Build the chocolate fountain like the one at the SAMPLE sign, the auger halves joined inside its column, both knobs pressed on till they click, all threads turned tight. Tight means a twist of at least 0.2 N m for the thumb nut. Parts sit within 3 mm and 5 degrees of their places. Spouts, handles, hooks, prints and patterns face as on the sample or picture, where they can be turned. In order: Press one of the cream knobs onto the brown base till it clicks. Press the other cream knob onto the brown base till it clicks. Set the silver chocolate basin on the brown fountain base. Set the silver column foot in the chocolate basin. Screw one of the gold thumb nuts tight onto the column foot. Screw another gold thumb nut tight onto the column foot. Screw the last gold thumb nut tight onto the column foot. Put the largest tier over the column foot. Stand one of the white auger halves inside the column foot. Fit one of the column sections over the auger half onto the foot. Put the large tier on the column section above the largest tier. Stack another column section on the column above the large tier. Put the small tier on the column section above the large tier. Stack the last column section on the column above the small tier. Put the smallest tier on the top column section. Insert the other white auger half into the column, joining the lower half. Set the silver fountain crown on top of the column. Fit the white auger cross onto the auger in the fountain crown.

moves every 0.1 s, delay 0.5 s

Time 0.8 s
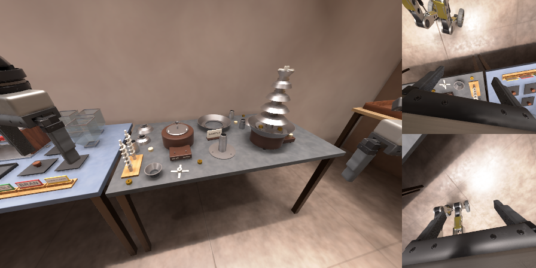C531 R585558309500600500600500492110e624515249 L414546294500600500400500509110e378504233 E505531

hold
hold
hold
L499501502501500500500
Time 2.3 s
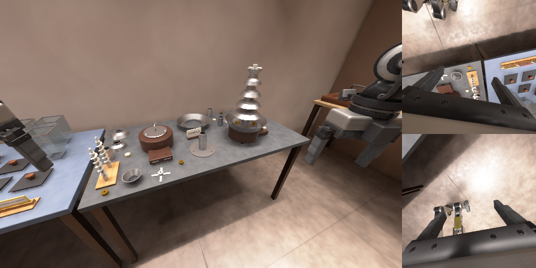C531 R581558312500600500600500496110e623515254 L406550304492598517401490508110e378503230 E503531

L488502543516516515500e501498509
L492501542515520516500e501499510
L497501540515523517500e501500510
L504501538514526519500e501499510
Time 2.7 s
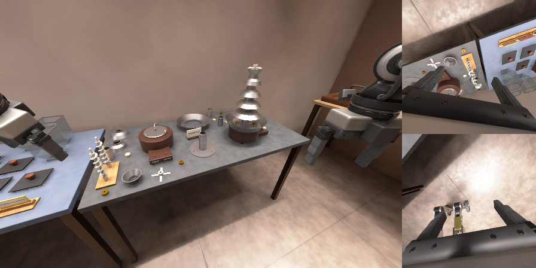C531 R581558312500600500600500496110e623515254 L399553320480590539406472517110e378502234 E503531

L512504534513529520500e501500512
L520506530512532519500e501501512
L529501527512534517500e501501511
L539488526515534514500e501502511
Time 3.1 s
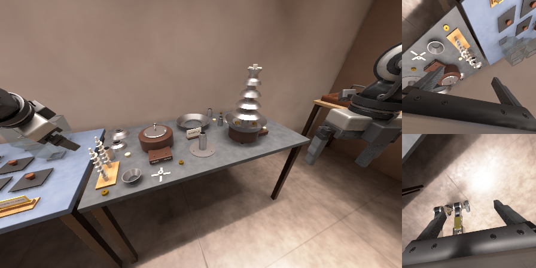C531 R581558312500600500600500496110e623515254 L395554339476572564423445533110e379501239 E503531

L548475524517535511500e501503511
L553470517517536509500e500503510
L554475506514536509500e500504509
L551485495510536511500e500505509
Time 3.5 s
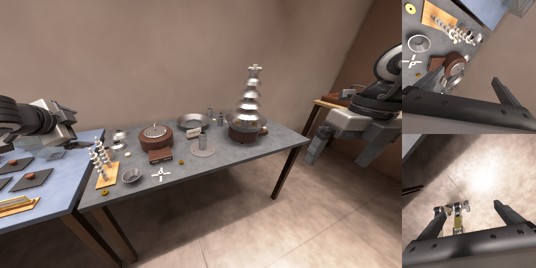C531 R581558312500600500600500496110e623515254 L403555353494554584463421548110e380501244 E503531

L545495487507536513500e500505509
L537505481503534515500e500505510
L527515477500531518500e500506510
L516522475497528520500e500505509
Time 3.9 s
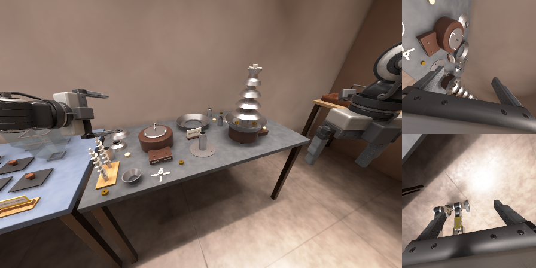C531 R581558312500600500600500496110e623515254 L425545360534535587501407537110e380501249 E503531

L504527475495526521500e500505509
L494530476493523522500e500505508
L485530477492519523500e501504507
L477529480492515523500e501503506
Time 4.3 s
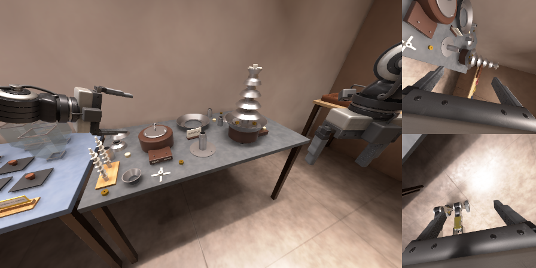C531 R581558312500600500600500496110e623515254 L442546352565543563538410522110e380503253 E503531

L471526483491512523500e501504507
L467522485491510523500e501504507
L465518487492508522500e501503506
L464514490492505520500e500503504
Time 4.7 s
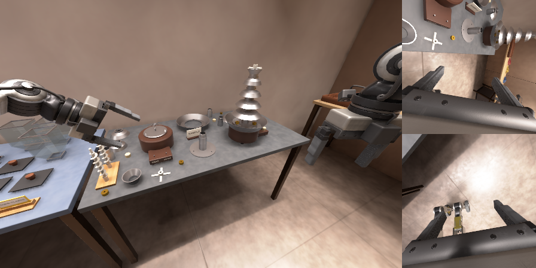C531 R581558312500600500600500496110e623515254 L439560340560573531575434510110e381505257 E503531

L465511492493503519500e501503505
L468507493493502517500e501502505
L472504494494501515500e501502504
L475502495496500513500e500502503
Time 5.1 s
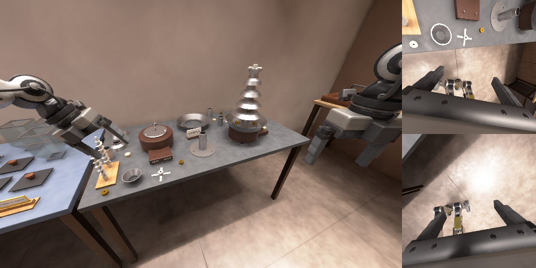C531 R581558312500600500600500496110e623515254 L426569335538591515592461505110e381507259 E503531

L480501496497499510500e500502502
L485500497497499508500e501500502
L489500498498500506500e501501502
L494500499499500503500
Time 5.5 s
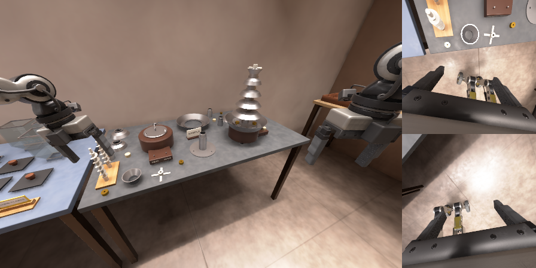C531 R581558312500600500600500496110e623515254 L410573331511599504599489505110e381508261 E503531

hold
hold
hold
E511503
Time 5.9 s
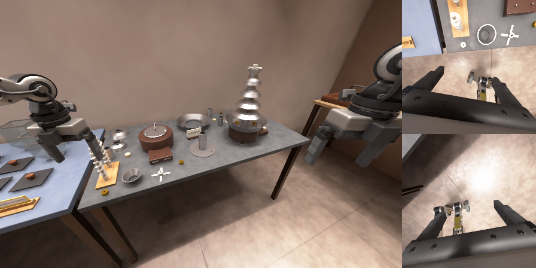C531 R581558312500600500600500496110e623515254 L404572330501600501600499506110e381509262 E503531

E536508
E567515
E590520
E594521
E576517
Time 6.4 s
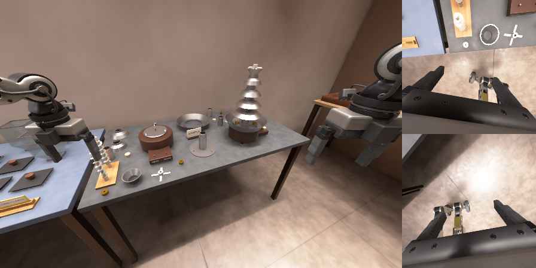C531 R582558311500600500600500495110e623515253 L404572331500600500600500505110e381509263 E503532

hold
hold
hold
hold
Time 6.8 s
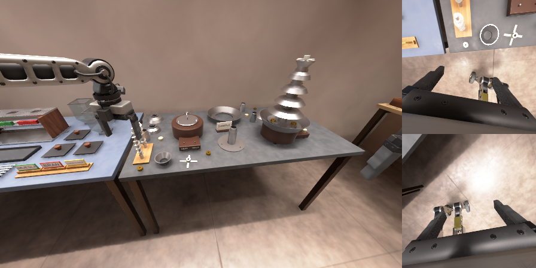C536 R607556276500600500591500458110e623513206 L449571360500600500595500468110e403507305 E525536

hold
hold
hold
B502500497
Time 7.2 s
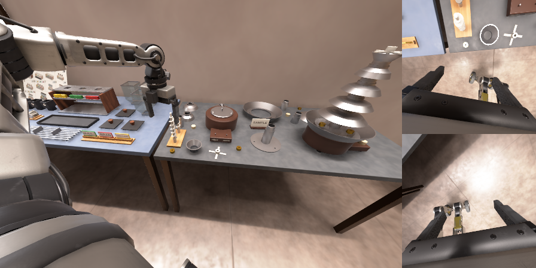C538 R611556264500600500586500448110e620513193 L464570364500600500591500457110e411507315 E531538

B512500486
B527499469
R502502501 L503501502 B541498453
B550498443
B554497438
B552497440
R501500499 L501500500 B544498449
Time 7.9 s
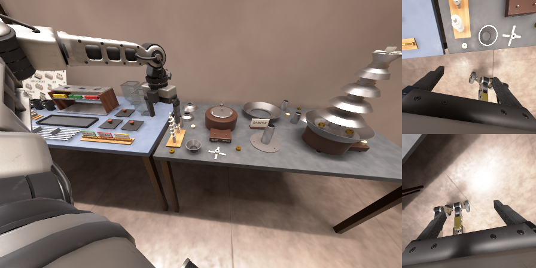C537 R611555264500600500586500448110e621513193 L464570365500600500590500457110e415507319 E531538

R500499499 B532499463
L498499499 B517499479
hold
R498499499 L498499498
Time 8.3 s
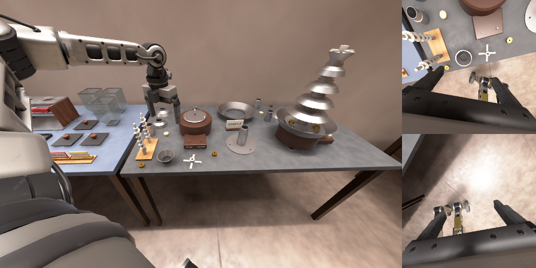C538 R611556264500600500586500448110e621513192 L464570365500600500591500457110e416506320 E531538

hold
hold
R501501501
hold
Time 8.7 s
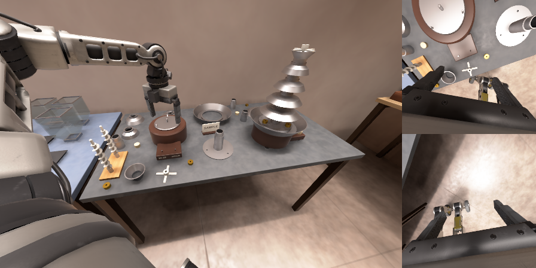C538 R611556264500600500586500449110e620513193 L464570365500600500591500458110e412506315 E531538

hold
hold
L499500500
L496498501
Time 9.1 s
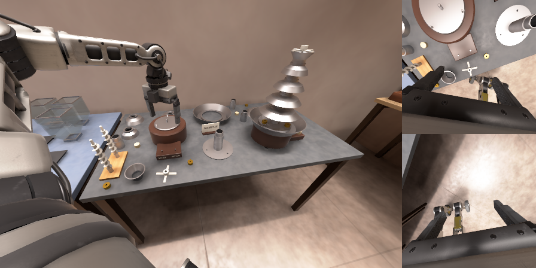C538 R611556264500600500586500448110e620513193 L464570364500600500591500457110e412507316 E531538

L492496503501501501500
L489495504502502501500e495498495
L485494504502503501500e493498493
L482493504502503501500e491499492
L478492505502503501500e490499491
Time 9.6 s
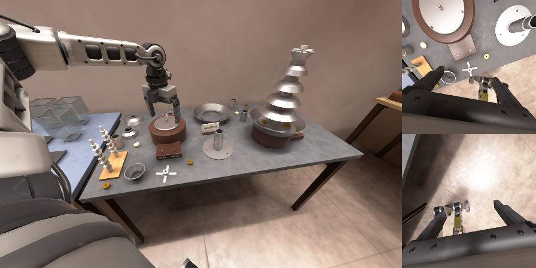C538 R611556264500600500586500448110e620513193 L463570365500600500590500457110e411507315 E531538

L475491505502504502500e489500490
L473491504502505502500e488502489
L472491503502506502500e487503488
L470492502501506501500e487504488
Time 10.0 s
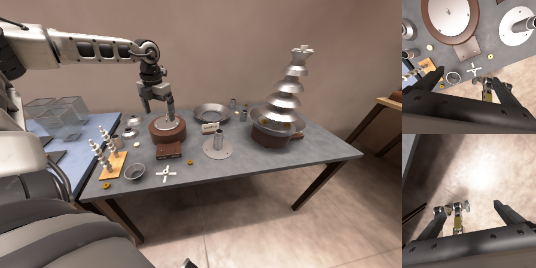C538 R611556264500600500586500448110e620513193 L456567367499600504588503453110e408506313 E531538

L469494501501507501500e486506488
L470496500501508501500e486508488
L471498499500508501500e488508489
L473500498499509501500e489510490
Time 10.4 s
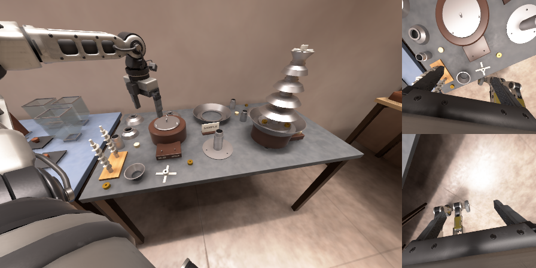C538 R611555264500600500586500448110e620513193 L445563368497600507585506447110e403507308 E531538

L475501497499511501500e489515492
L478503496499512500500e490516493
L482506496498512499500e492514494
L485507497498513500500e494516497
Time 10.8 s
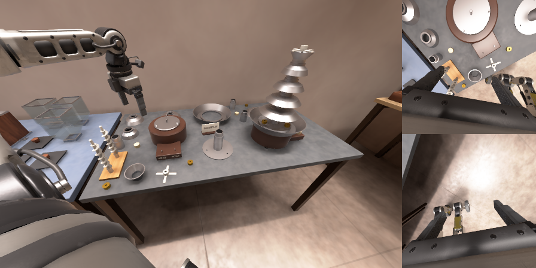C538 R611556264500600500586500449110e620513193 L432561368497600508578507438110e396511302 E531538

L488507498498514500500e495517498
L492508498498515499500e497516500
L496508499498515499500e498517501
L498507500498516500500e500517504
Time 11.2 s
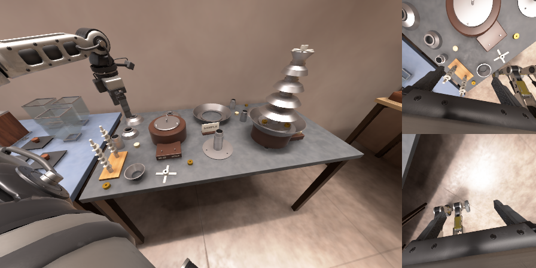C538 R611556264500600500586500448110e620513193 L422563367499600506566506425110e392517299 E531538

L501506501499516500500e501513505
L503505501499515500500e501511505
L504503502499515500500e503510506
L505502503499515500500
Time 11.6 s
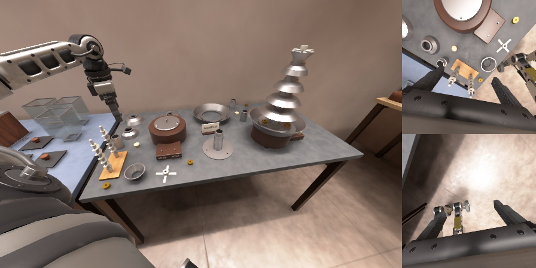C538 R611556264500600500586500448110e620513193 L418566366501600503544502410110e390525299 E531538

L505501503499514500500
L505500503499513501500
L505499503500512501500e504505506
Re499499500 L505499503500510501500e503500505
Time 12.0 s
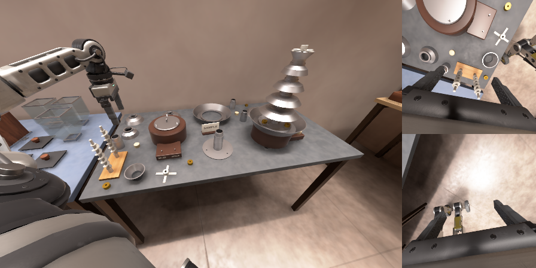C538 R611555264500600500586500448110e620513193 L419568367502600501521501402110e391530301 E531538

L505498502500508501500
L504498503500507500500
L503499502500506500500
L502499501500504501500
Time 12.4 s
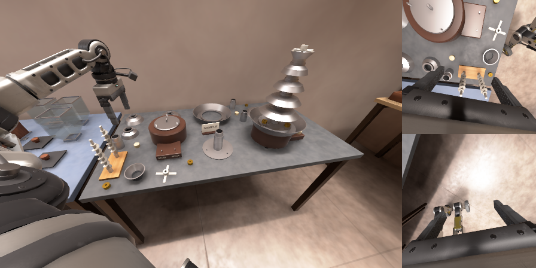C538 R611556264500600500586500449110e620513193 L422568368501600500502500400110e394534304 E531538

L502499500500502501500
hold
hold
hold
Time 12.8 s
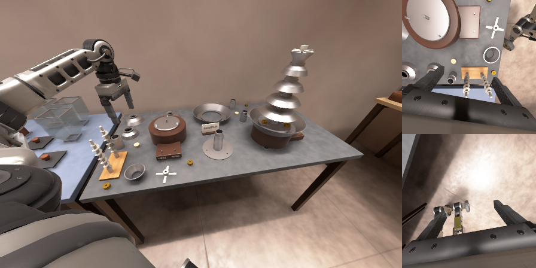C538 R611556264500600500586500449110e620513193 L423568369501600500492500400110e395534306 E531538

hold
hold
L499500500
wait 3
B503500499
B511500495
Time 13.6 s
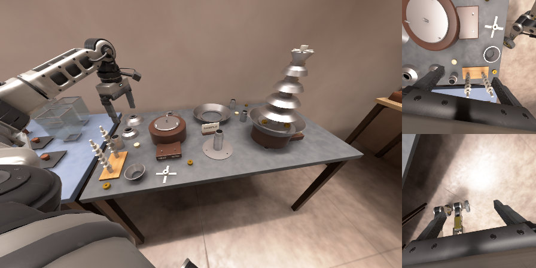C538 R611556264500600500586500448110e620513193 L424568369500600500491500400110e395534306 E531538

B524500489
L501501501 B537499483
B548499479
B555499476
L501500501 B559499474
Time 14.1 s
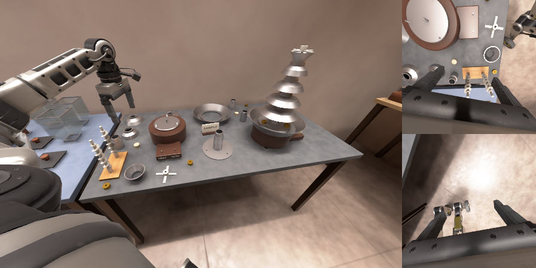C538 R611556264500600500586500448110e621513194 L423567369500600500491500400110e396534308 E531538

B561498473
B561498473
B557499474
R500500499 B550499477
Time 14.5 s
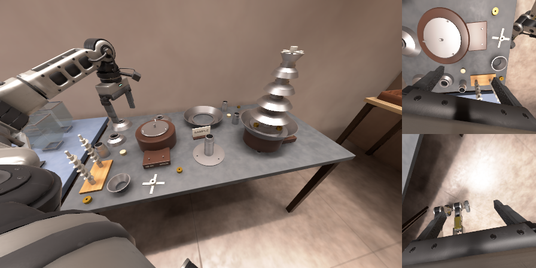C538 R611556264500600500586500448110e620513193 L423568369500600500491500400110e395534306 E531538

B541499481
B531499486
R499499500 L499500499 B519500492
B507500496
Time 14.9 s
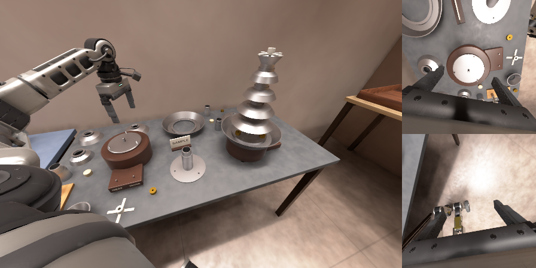C538 R611556264500600500586500448110e620513193 L423568369500600500491500400110e395534306 E531538

B504500491
B510500477
R502501500 L502500501 B519500462
L503501502 B526499449
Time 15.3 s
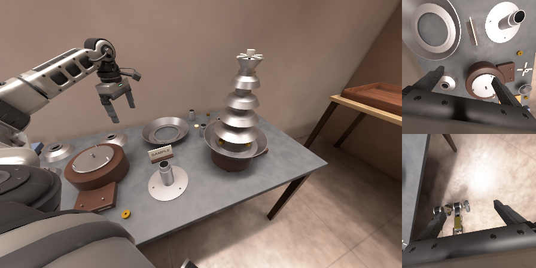C538 R611556264500600500586500449110e620513193 L423568369499600500491500400110e395534306 E531538

L502500501500501500500 B531498440
B534498434
R501501499 B535498431
R500500499 B535498431
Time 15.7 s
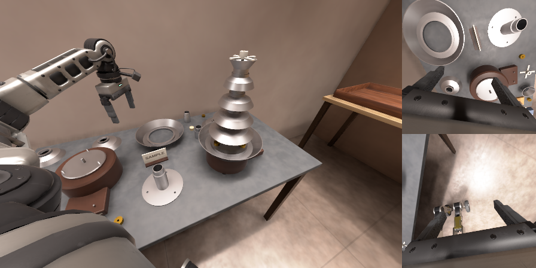C538 R611556264500600500586500448110e620513192 L423567369500600500491500400110e398534310 E531538

B532498436
B528498444
R499500500 B523499454
B516500467
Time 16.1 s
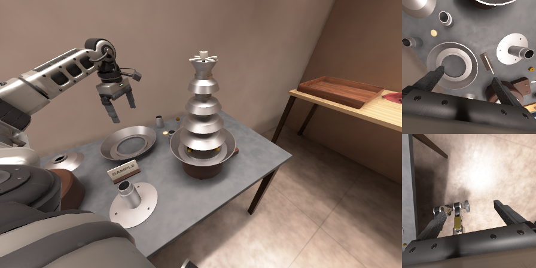C538 R611556264500600500586500448110e620513191 L424568369500600500490500401110e399535311 E531538

L499500499 B509500482
R499499500 L498500499
L498500499
hold
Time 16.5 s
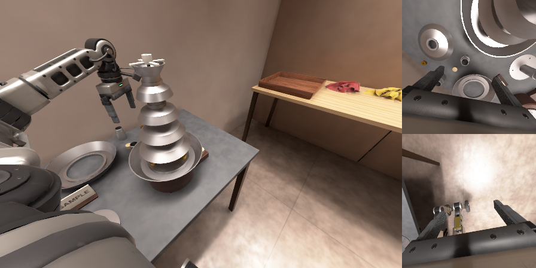C538 R611556263500600500586500449110e620513192 L424568369500600500490500401110e397535309 E531538

hold
hold
L492510501500500500460
L483521502500500500460
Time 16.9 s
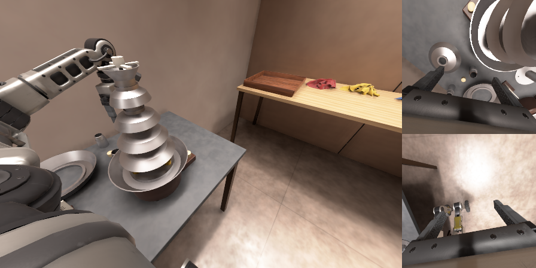C538 R611556264500600500586500449110e620513193 L423568369500600500490500401110e395534306 E531538

L476529503500500500460
L471534503500500500486
L468536503
L466535504
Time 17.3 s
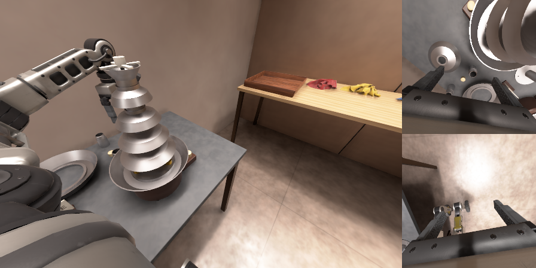C538 R611556264500600500586500448110e620513193 L423568369500600500490500401110e394534306 E531538

L465535504
L465534504
L465533504501499500500
L466534504
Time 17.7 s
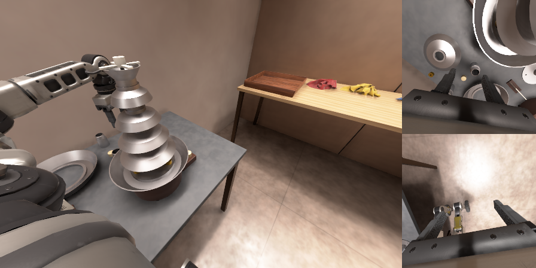C538 R611556264500600500586500449110e620513193 L412582370500600500490500401060e391531301 E531538

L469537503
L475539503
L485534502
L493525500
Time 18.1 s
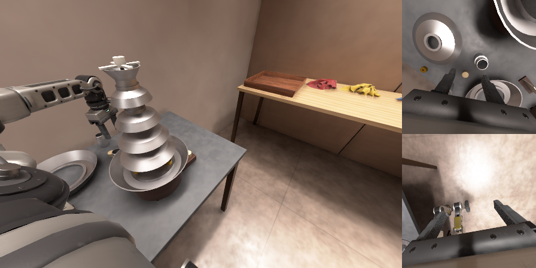C538 R611556264500600500586500448110e620513193 L396597372500600500490500400060e391532301 E531538

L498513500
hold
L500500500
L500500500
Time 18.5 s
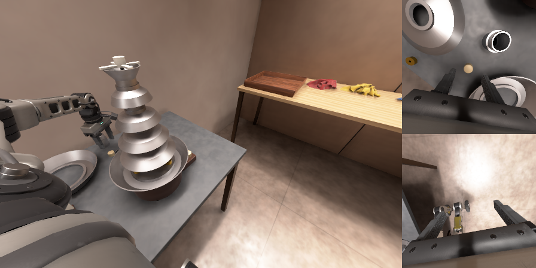C538 R611556264500600500586500448110e620513193 L383615373500600500491500400060e395539305 E531538

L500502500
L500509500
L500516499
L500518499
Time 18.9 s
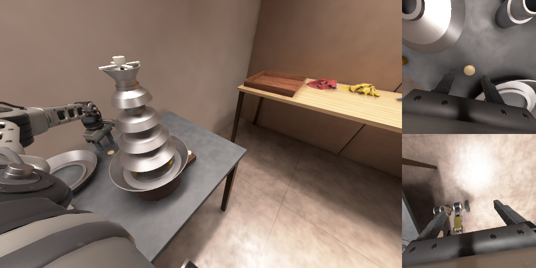C538 R611556264500600500586500448110e620513193 L383619373500600500491500400060e395541306 E531538

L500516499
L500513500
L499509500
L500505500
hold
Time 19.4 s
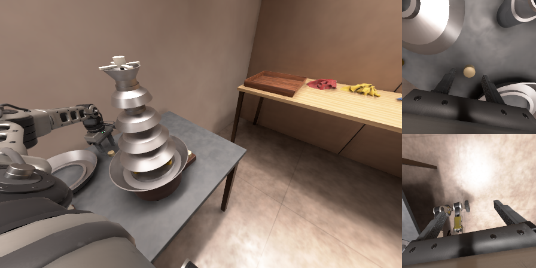C538 R611556264500600500586500449110e620513193 L383625373500600500491500400060e397544307 E531538

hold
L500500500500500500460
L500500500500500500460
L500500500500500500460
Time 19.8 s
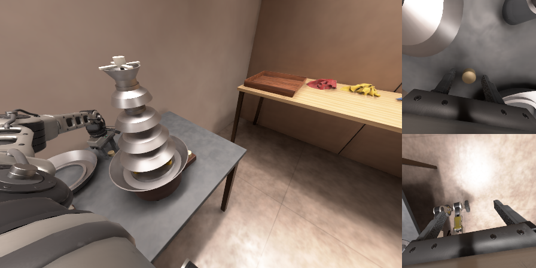C538 R611556264500600500586500449110e620513193 L382629373500600500491500400060e398546308 E531538

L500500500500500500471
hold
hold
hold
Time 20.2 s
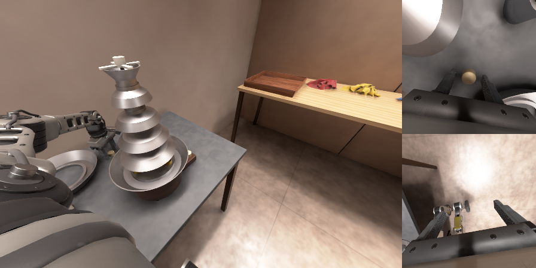C538 R611556264500600500586500448110e620513193 L382629373500600500491500400029e398546308 E531538

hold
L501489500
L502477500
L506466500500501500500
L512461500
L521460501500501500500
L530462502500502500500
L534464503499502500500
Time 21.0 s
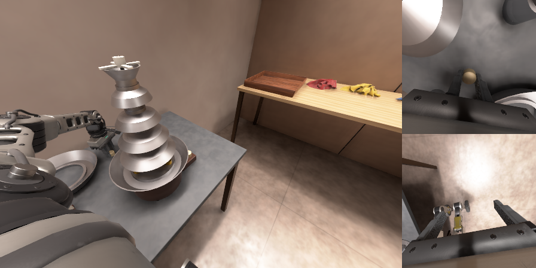C538 R611556264500600500586500448110e620513193 L383624373500600500491500400028e396543307 E531538

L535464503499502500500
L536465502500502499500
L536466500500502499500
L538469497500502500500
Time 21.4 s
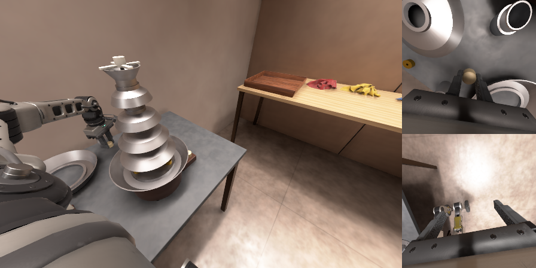C538 R611556264500600500586500448110e620513193 L392607374500600501488501401028e393535303 E531538

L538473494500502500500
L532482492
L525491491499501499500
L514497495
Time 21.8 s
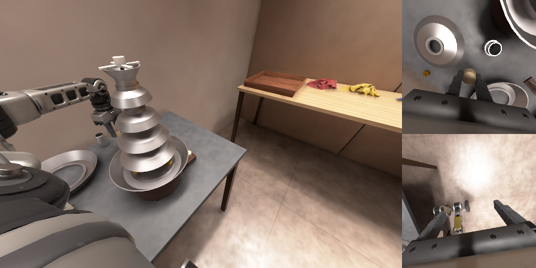C538 R611556264500600500586500448110e620513193 L406593374500600500486500401028e393534303 E531538

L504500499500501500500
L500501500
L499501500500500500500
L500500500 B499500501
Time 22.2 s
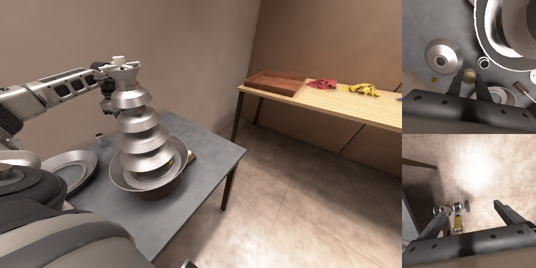C538 R611556264500600500586500449110e620513193 L421583372500600501484501401028e394534305 E531538

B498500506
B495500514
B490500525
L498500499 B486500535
